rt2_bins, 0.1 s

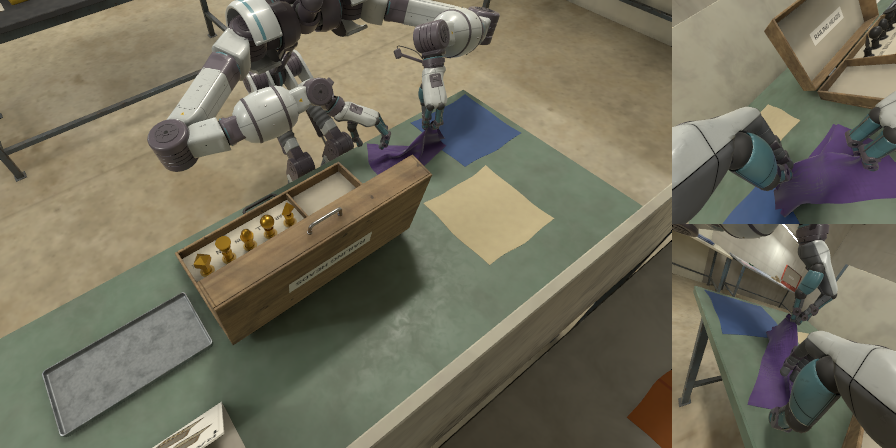R 567 -58 53, 15 17 -97, 76 62 22, 57, tips 21 19 153, 30 96 155, 6 96 155. L 680 75 132, 1 -1 -100, -91 42 -2, 0, tips 20 -47 154, 29 -58 153, 5 -60 154. Base. Camera 1421 -769 1056, -51 33 -79, 58 81 -4

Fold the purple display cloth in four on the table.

0 133 127 128 127 131 115 134 128 128 128 128 128 128 128 128 128 128 128 128 128 128 128 255 128 128 128 128 128 128 128 128 128 128 128 128
